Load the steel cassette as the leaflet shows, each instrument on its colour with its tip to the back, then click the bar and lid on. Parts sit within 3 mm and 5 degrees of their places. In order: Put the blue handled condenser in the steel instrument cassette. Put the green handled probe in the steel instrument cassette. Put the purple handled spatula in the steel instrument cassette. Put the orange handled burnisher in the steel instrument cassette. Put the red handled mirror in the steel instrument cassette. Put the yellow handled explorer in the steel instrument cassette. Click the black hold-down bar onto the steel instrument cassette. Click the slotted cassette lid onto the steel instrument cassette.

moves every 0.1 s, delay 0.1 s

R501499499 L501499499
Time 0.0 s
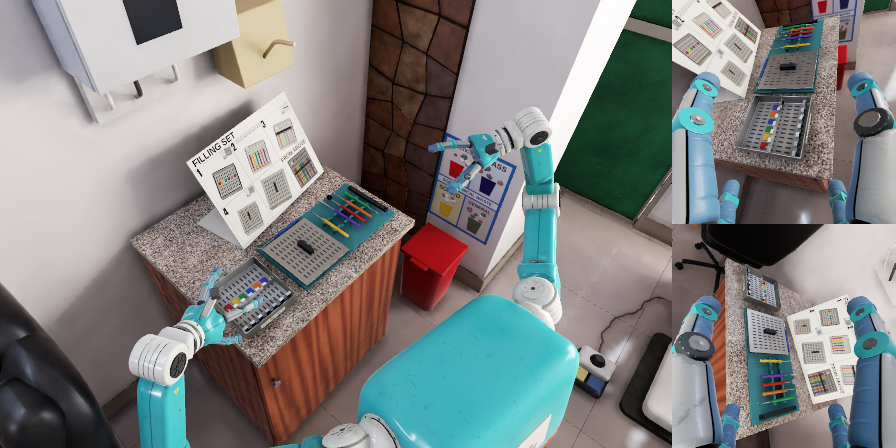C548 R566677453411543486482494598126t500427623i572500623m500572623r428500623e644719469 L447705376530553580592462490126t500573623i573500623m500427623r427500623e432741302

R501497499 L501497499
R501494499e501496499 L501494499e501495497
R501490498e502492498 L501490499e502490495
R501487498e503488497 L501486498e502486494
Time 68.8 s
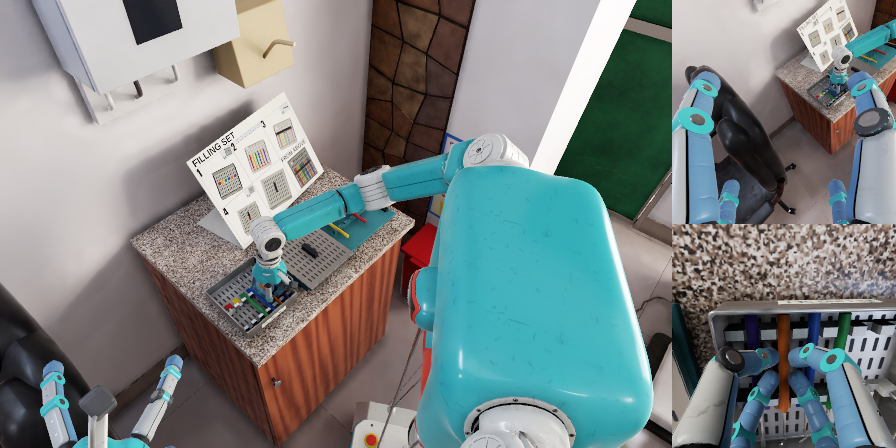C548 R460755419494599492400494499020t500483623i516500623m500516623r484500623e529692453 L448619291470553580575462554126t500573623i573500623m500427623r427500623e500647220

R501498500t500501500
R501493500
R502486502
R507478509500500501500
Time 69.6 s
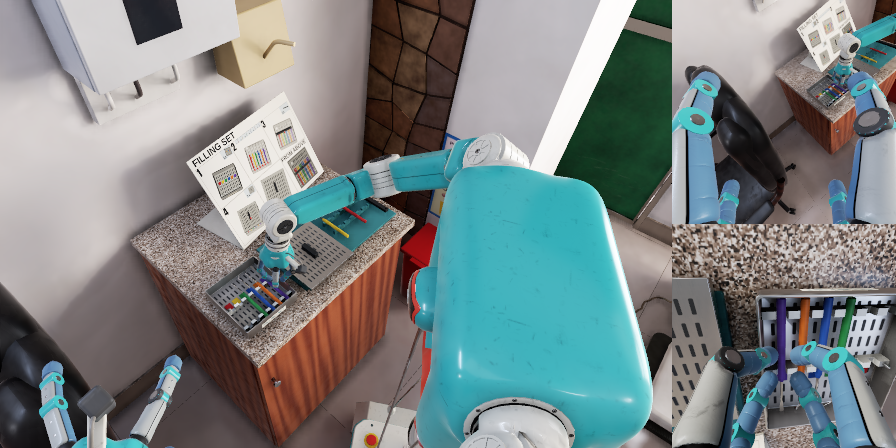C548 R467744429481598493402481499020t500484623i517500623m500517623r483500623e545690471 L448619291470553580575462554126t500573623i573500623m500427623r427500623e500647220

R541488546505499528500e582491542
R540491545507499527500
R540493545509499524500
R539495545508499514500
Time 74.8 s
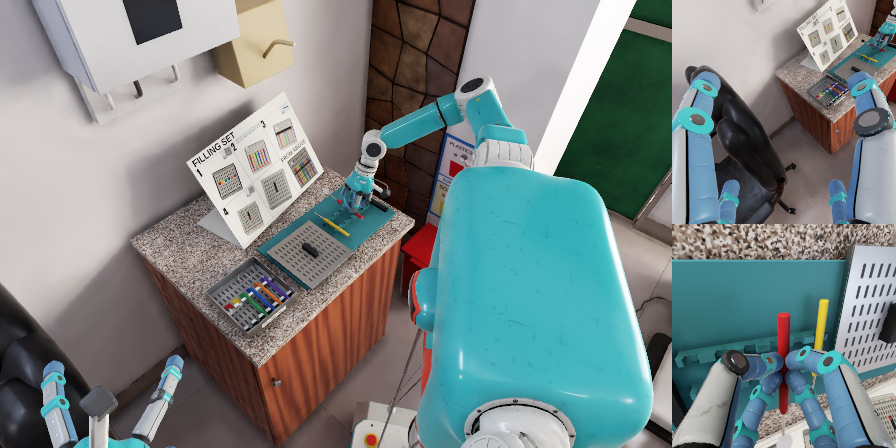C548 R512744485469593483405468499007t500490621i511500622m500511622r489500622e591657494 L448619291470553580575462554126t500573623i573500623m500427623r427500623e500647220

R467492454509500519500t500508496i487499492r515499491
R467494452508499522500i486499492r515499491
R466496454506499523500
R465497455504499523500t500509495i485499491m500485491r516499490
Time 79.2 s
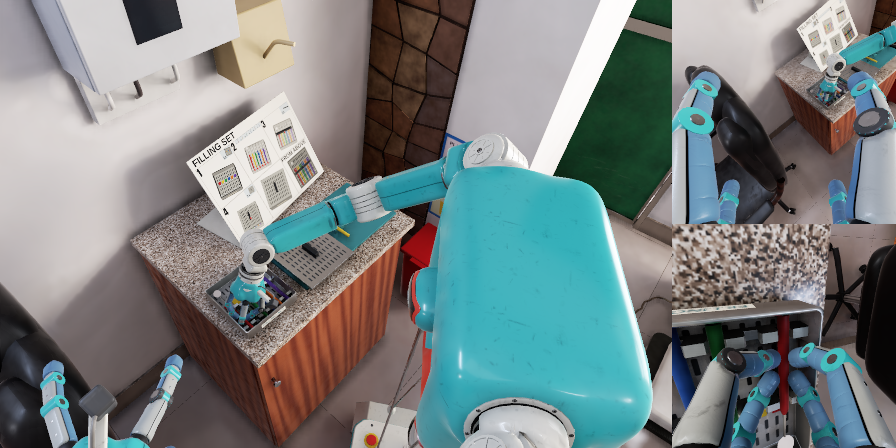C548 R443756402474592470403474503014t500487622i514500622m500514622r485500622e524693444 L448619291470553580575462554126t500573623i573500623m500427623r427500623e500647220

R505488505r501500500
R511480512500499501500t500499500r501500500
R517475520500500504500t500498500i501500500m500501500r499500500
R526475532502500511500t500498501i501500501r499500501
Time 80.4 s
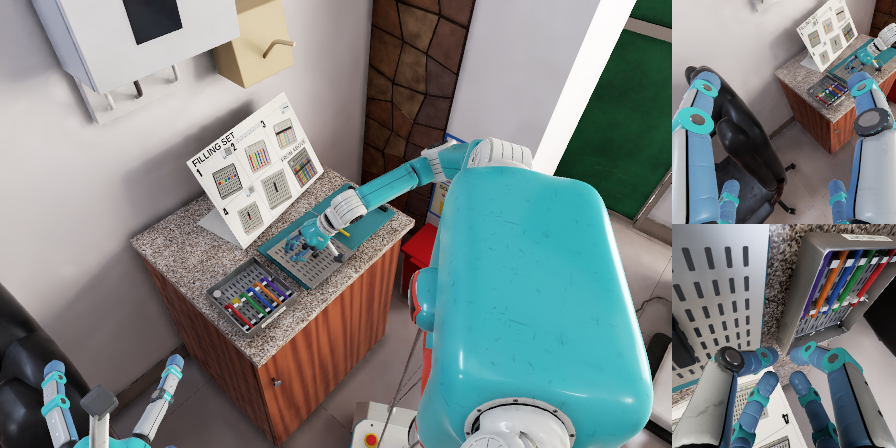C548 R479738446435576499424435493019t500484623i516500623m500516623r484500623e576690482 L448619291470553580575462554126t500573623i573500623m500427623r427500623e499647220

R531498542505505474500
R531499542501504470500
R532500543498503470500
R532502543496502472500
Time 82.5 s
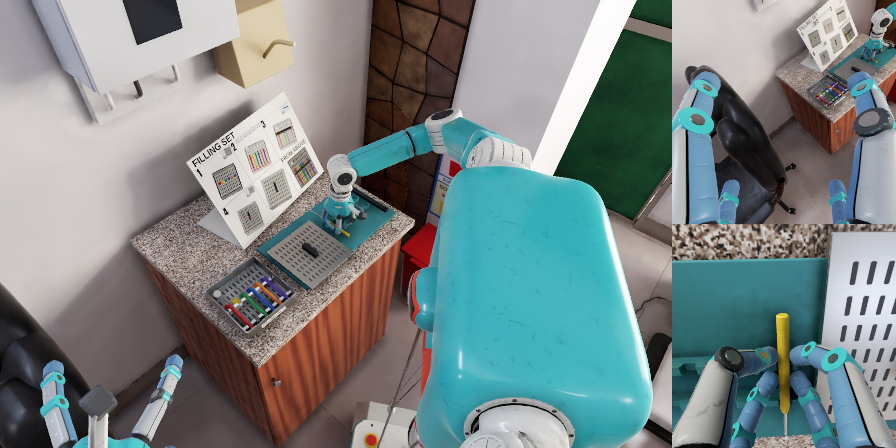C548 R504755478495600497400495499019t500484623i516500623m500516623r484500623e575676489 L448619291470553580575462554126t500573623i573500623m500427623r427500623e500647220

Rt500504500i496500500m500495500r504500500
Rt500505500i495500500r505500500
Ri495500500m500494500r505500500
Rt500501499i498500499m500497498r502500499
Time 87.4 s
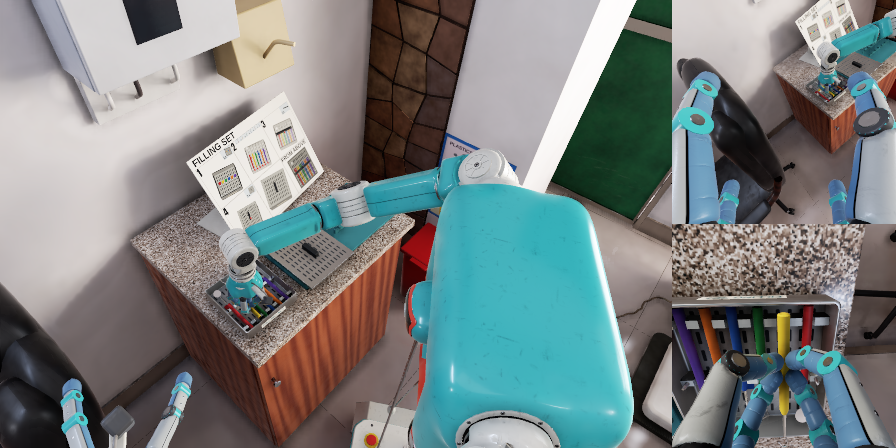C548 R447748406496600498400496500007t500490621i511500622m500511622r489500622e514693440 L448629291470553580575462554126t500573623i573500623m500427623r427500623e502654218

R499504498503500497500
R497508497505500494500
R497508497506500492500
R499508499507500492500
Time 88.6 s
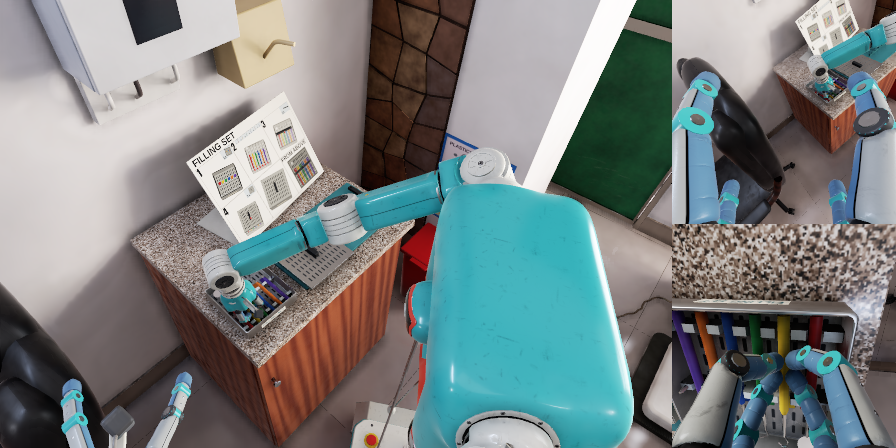C548 R447755406513598512401513501007t500490621i511500622m500511622r489500622e507687421 L448629291470553580575462554126t500573623i573500623m500427623r427500623e502654218

hold
Rr521500486
Rt500508495i485500490m500484490r515500490
R500498500t500500499i496500497m500496497r504500497
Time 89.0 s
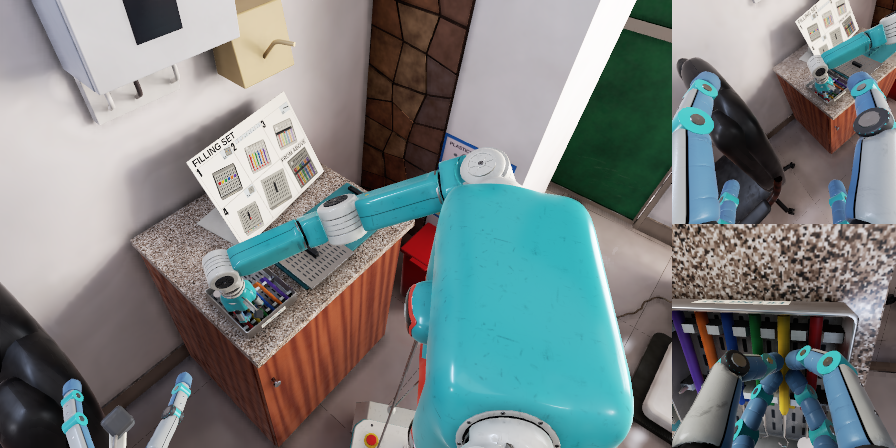C548 R447755405514598512401514501007t500490621i511500622m500511622r489500622e507687421 L448629291470553580575462554126t500573623i573500623m500427623r427500623e502654218

Rt500494502i504500501m500504501r496500501
Rt500494502i505500501m500506501r495500501
Rt500494502i506500501m500506501r495500501
R501498500t500497501i503500501m500503501
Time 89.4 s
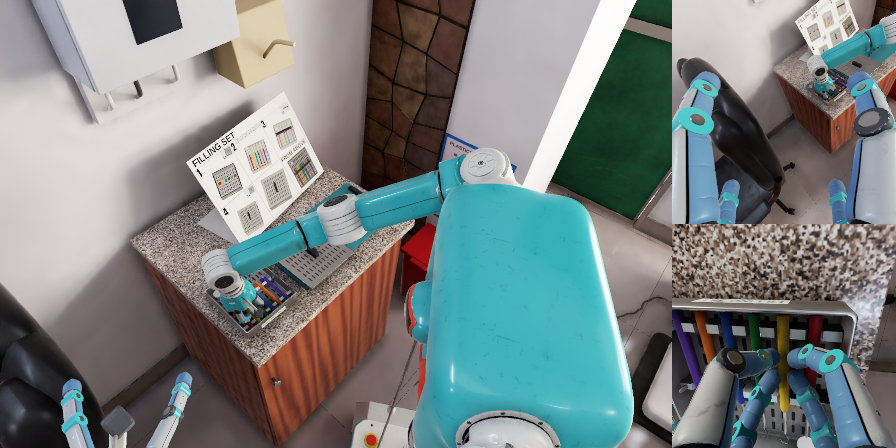C548 R447755405514598512401514501018t500484623i515500623m500515623r485500623e507686421 L448629291470553580575462554126t500573623i573500623m500427623r427500623e502654218

Rt500499500m500501500r499500500
R501497500
R501495500
R500493499
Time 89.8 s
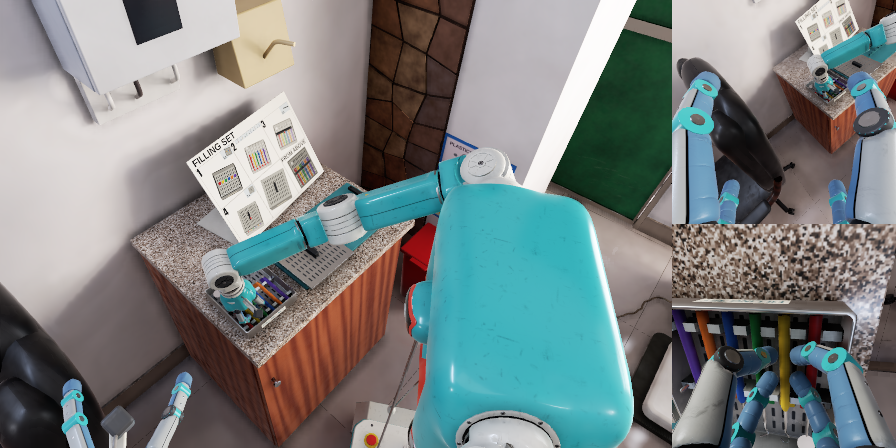C548 R447754405513598512401513501019t500483623i516500623m500516623r484500623e507686421 L448629291470553580575462554126t500573623i573500623m500427623r427500623e502654218

R500492499
R500492499
hold
hold
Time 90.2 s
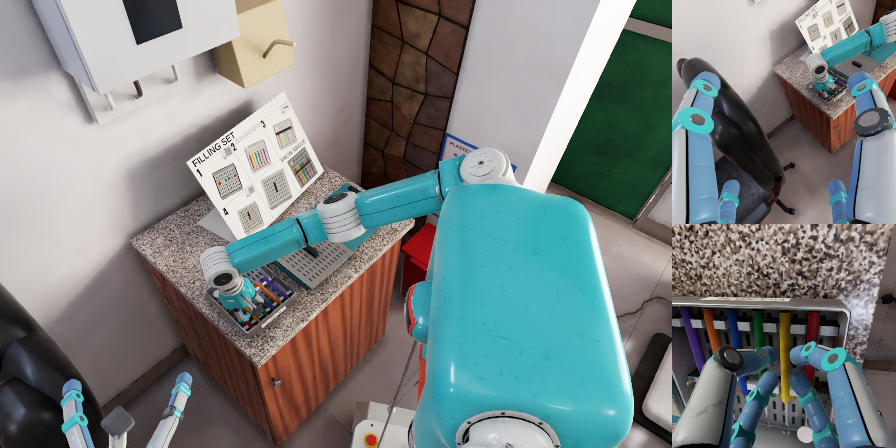C548 R446752405513598512401513501019t500484623i516500623m500516623r484500623e507686422 L448629291470553580575462554126t500573623i573500623m500427623r427500623e502654218

hold
R500493499
R500486499
R505479506
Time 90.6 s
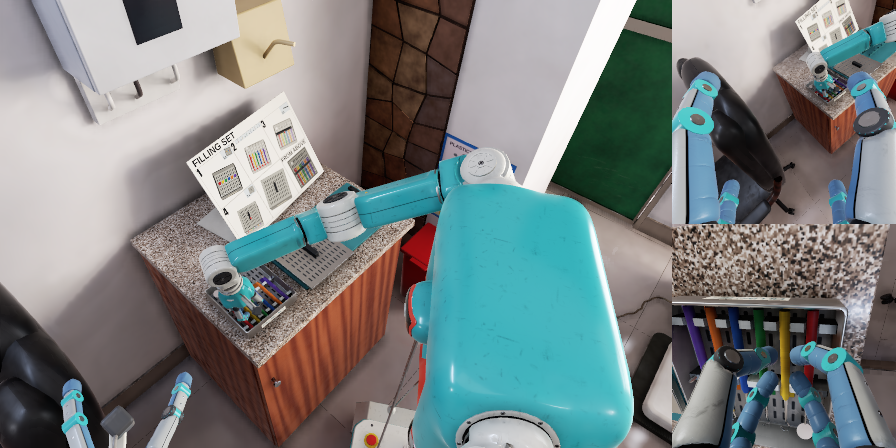C548 R446750405513598512401513501019t500484623i516500623m500516623r484500623e506685423 L448629291470553580575462554126t500573623i573500623m500427623r427500623e502654218

R511476515500499501500
R518479524499496504500
R523485529499494508500
R527488532499493510500
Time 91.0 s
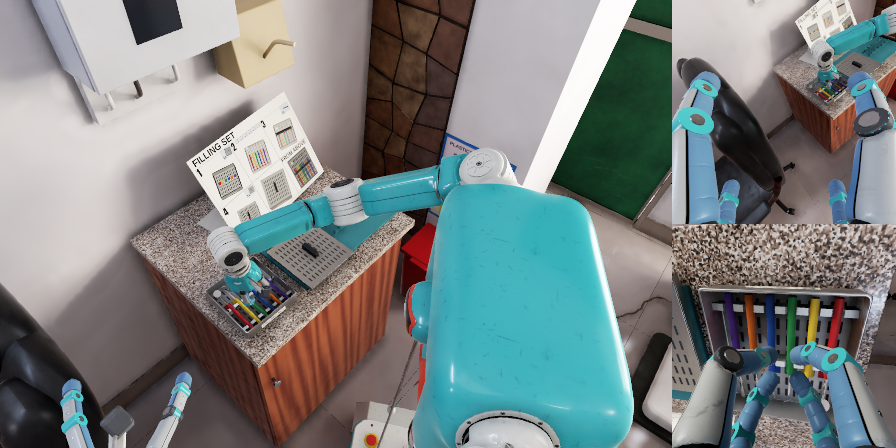C548 R453741414506599512400507496019t500484623i516500623m500516623r484500623e513690443 L448629291470553580575462554126t500573623i573500623m500427623r427500623e502654218

R530489536500488512500e537509560
R534491541502482515500
R537493544505478516500
R538494544508477515500
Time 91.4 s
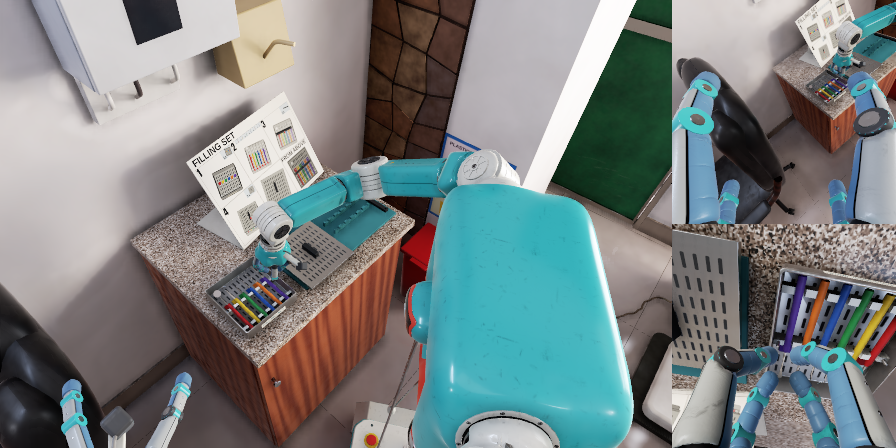C548 R466738432482597515405486472019t500483623i516500623m500516623r484500623e533692469 L448629291470553580575462554126t500573623i573500623m500427623r427500623e502654218

R537495543512477514500
R537497543516478513500
R538498545518478508500
R538498546519478503500
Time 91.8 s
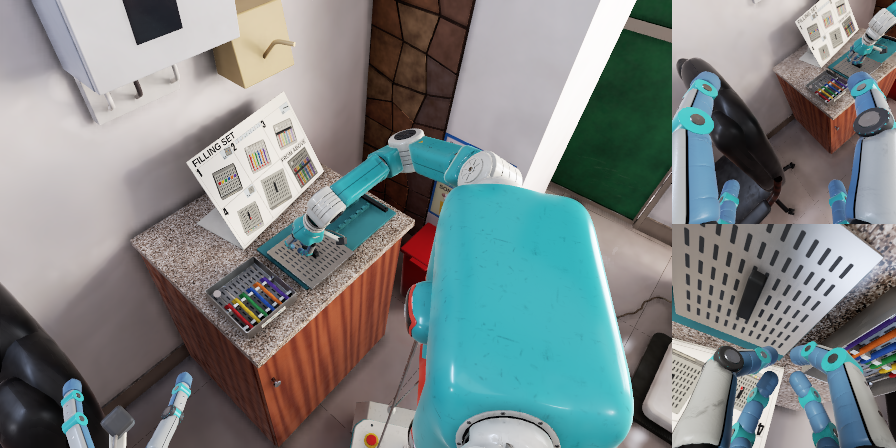C548 R482737451458587525423481439019t500483623i516500623m500516623r484500623e557685487 L448629291470553580575462554126t500573623i573500623m500427623r427500623e502654218

R537498547517479494500
R536499547514480486500
R535500546509480481500
R533500544504480478500
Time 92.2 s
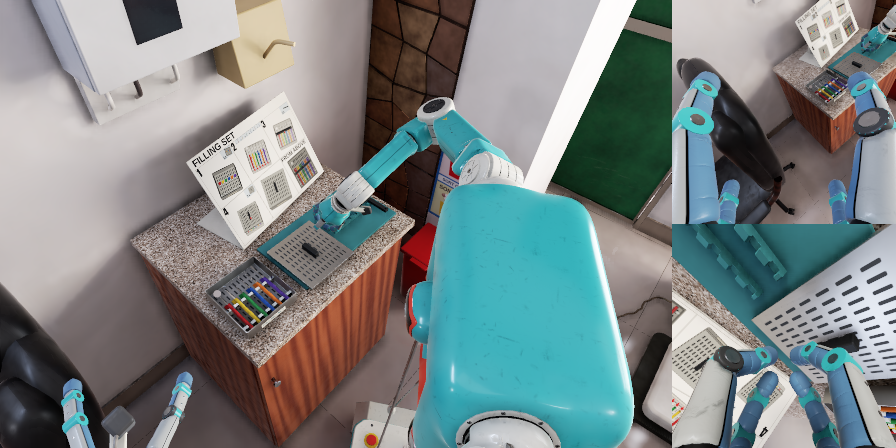C548 R497737471464588531445507416019t500483623i516500623m500516623r484500623e573667495 L448629291470553580575462554126t500573623i573500623m500427623r427500623e502654218

R533500544500480477500
R533501545496479478500
R534502546493478481500
R535504547490478483500
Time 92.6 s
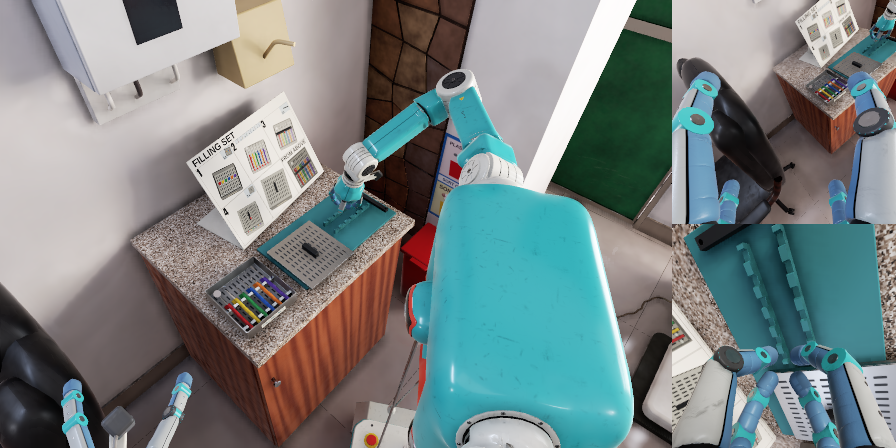C548 R512738490486597519478515404020t500483623i516500623m500516623r484500623e581651496 L448629291470553580575462554126t500573623i573500623m500427623r427500623e502654218

R535505547488481486500
R534507545488486490500
R528510535491491494500
R519511524495496497500
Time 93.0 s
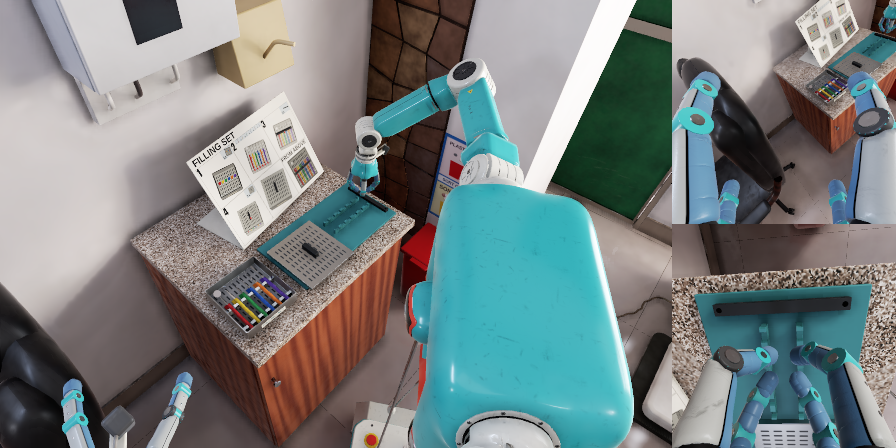C548 R526742508499600501500501400020t500483623i516500623m500516623r484500623e585647495 L448629291470553580575462554126t500573623i573500623m500427623r427500623e502654218

R510507512
R504502504
hold
hold
hold
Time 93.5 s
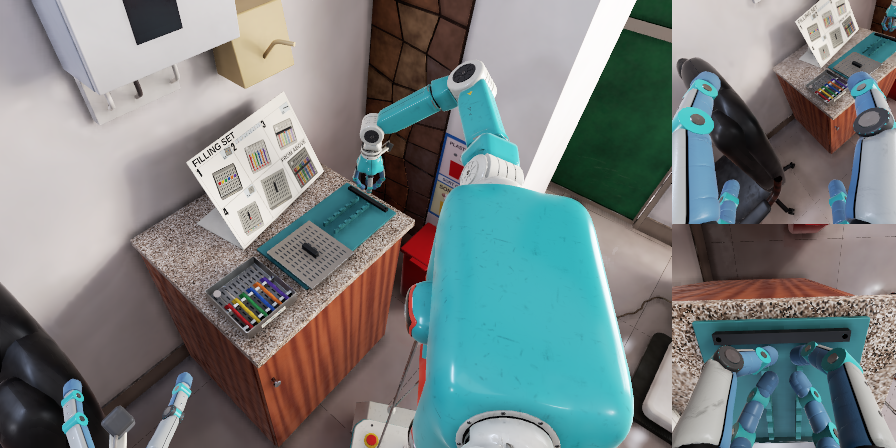C548 R529744511500600500501500400020t500483623i516500623m500516623r484500623e586648495 L448629291470553580575462554126t500573623i573500623m500427623r427500623e502654218

hold
R500499499
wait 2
R501508502500499500500t500497500i503500500m500503500r497500500
R501517504t500495500i505500500m500506500r495500500
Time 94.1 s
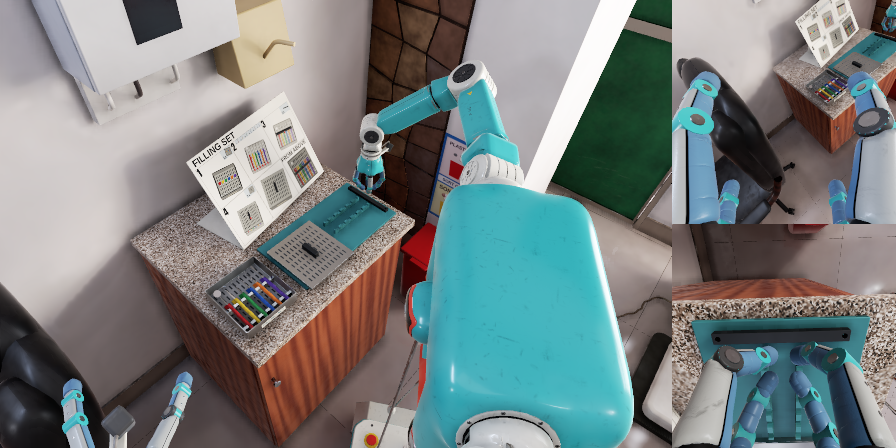C548 R529745511500600500501500400020t500483623i516500623m500516623r484500623e585649496 L448629291470553580575462554126t500573623i573500623m500427623r427500623e502654218

R501521504i505500500m500505500r495500500
R501519503
R501516501501499500500
R501513500
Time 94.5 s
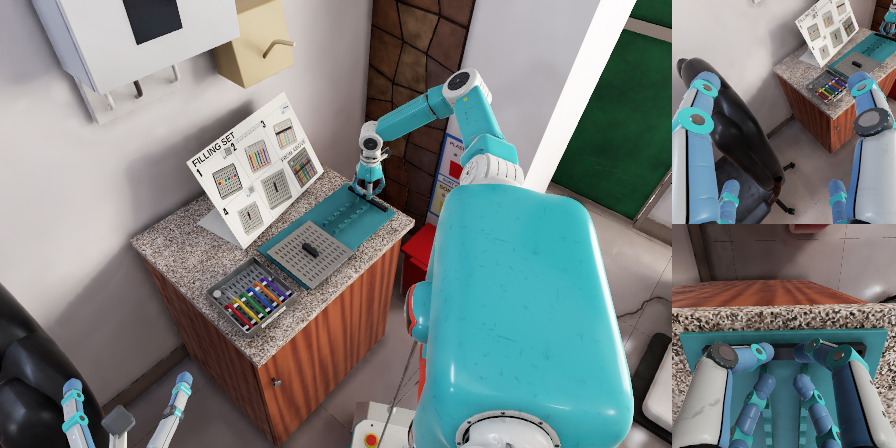C548 R529753512500600500502500400029t500479623i521500623m500521623r479500623e583656496 L448629291470553580575462554126t500573623i573500623m500427623r427500623e502654218

R501507500
hold
Rm500502501r498500501
hold
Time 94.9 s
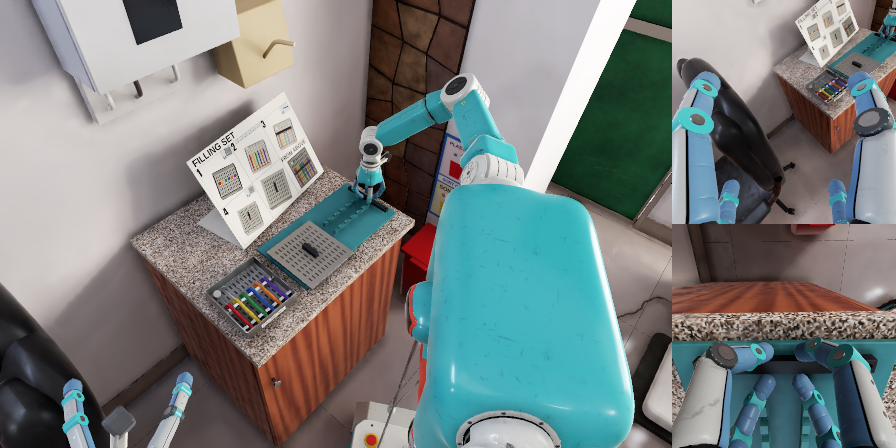C548 R529756513500600500502500400028t500479623i521500623m500520622r480500623e583657496 L448629291470553580575462554126t500573623i573500623m500427623r427500623e502654218

Rt500504500i496500500m500498501r502500501
Rt500505500i495500500m500497501r504500501
Ri495500500m500496500r504500500
R500500499t500505500i494500500m500495500r505500500
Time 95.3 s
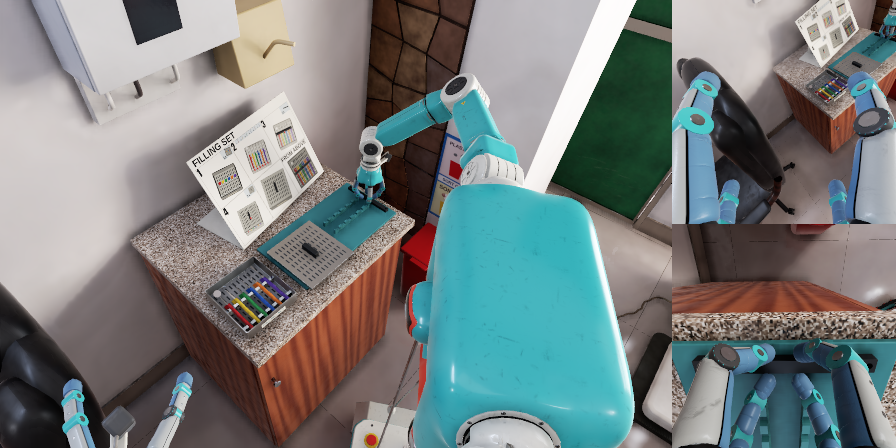C548 R529756513500600500502500400022t500482623i518500623m500518623r482500623e583657496 L448629291470553580575462554126t500573623i573500623m500427623r427500623e502654218

Rt500501500i499500500m500499500r501500500
Rt500506497i490500495m500491496r510500495
Rt500512493i481500489m500482490r519500489
Rt500517490i476500485m500477485r524500485
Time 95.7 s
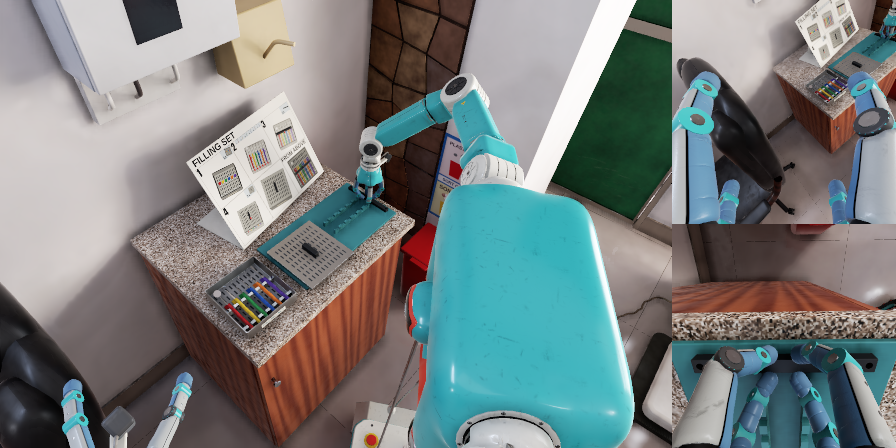C548 R529756513500600500502500400018t500484623i516500623m500515623r484500623e583657496 L448629291470553580575462554126t500573623i573500623m500427623r427500623e502654218

Rt500512494i481500489m500482490r518500490
Rm500482489r519500489
Rt500511494i479500488m500480488r520500488
Rt500512493i478500487m500479487r522500487
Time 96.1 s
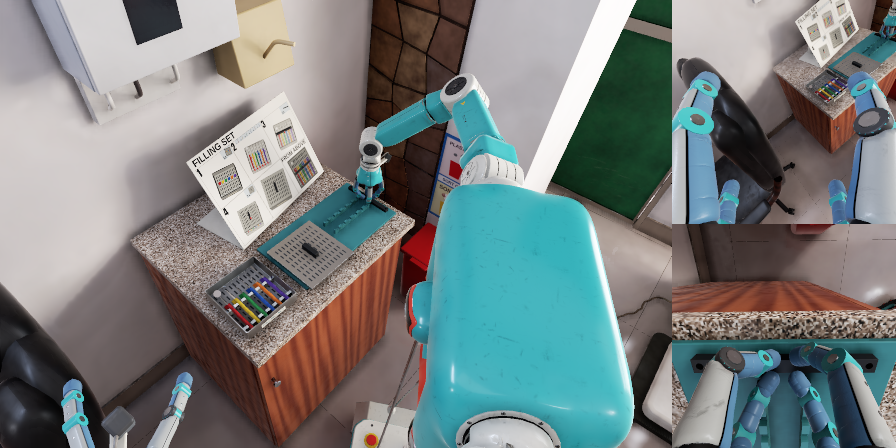C548 R529756512500600500502500400015t500487622i516500623m500515622r485500622e583657496 L448629291470553580575462554126t500573623i573500623m500427623r427500623e502654218

Rt500513492i477500486m500478486r522500486
R500498500
R500494500t500510494i481500489m500482489r519500489
R499486499t500508496i484500491m500485492r516500492
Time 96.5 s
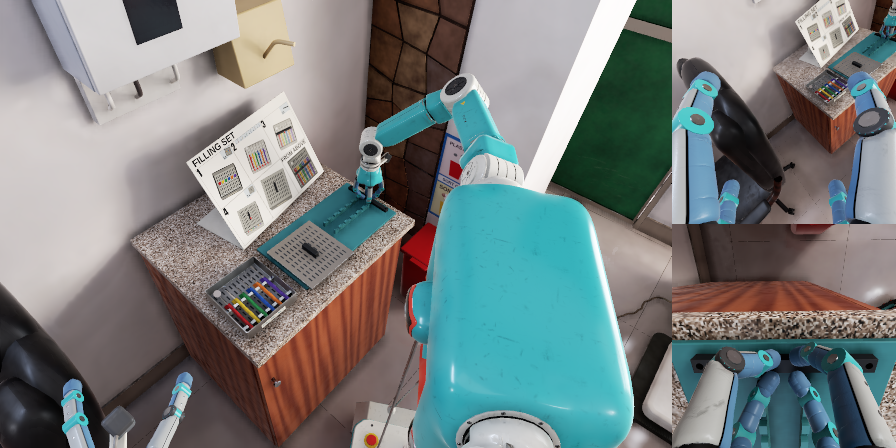C548 R529756512500600500502500400015t500487621i516500623m500515622r485500622e583657496 L448629291470553580575462554126t500573623i573500623m500427623r427500623e502654218

R495475494
R488467486502502502500
R477467473507507506500
R469472462511511510500
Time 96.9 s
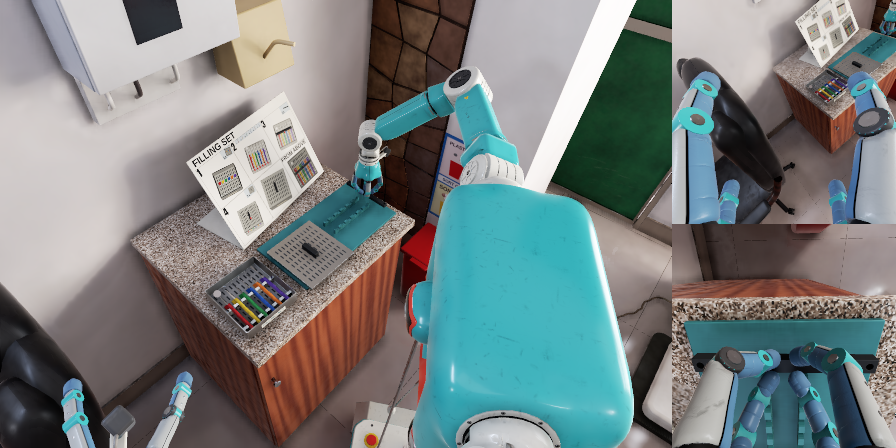C548 R525745508498600503500503400015t500486622i516500623m500515622r485500623e585649496 L448629291470553580575462554126t500573623i573500623m500427623r427500623e502654218

R465479457511516514500
R465484457509520517500
R466489458506522520500e486513501
R467491460503522522500e485520501 Le501500500
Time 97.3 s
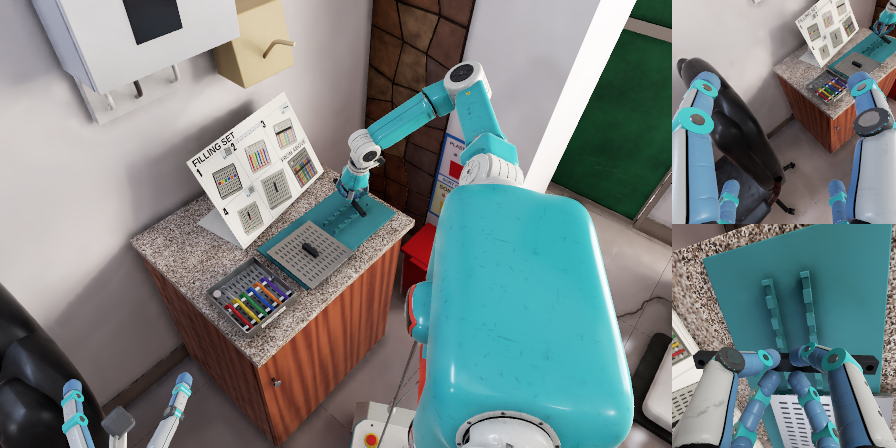C548 R510737491480596521474515405015t500486622i515500623m500514622r486500622e581651496 L448629291470553580575462554126t500573623i573500623m500427623r427500623e502654218

R467493460500520524500
R468496460497519525500
R467497459492519523500
R465497459487519519500
